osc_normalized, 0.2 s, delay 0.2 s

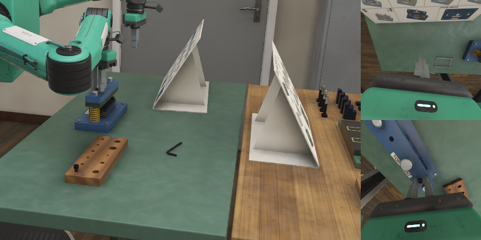R 392 -147 126, 0 0 -100, 85 -53 0, 18. L 481 263 182, 0 0 -100, -30 -96 0, 0. Base. Camera 589 -1694 582, 4 94 -34, 100 -2 5

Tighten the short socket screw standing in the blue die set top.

[0.000, 0.000, 0.000, 0.000, 0.000, 0.000, 1.00, 0.000, 0.000, 0.000, 0.000, 0.000, 0.000, 1.00, 0.000, 0.000, 0.000]
